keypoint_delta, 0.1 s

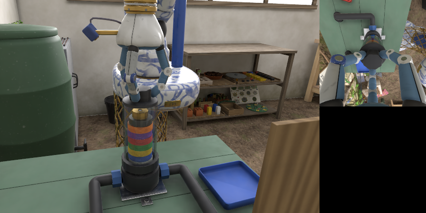R -36 155 474, -1 100 0, 25 1 97, 36, tips 0 -26 145, 23 12 145, -23 13 145. Base. Camera 386, 1 37 93, 100 -3 0

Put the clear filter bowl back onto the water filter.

R502499500504501514496500486t500499500i500500501m500500501 B500500500
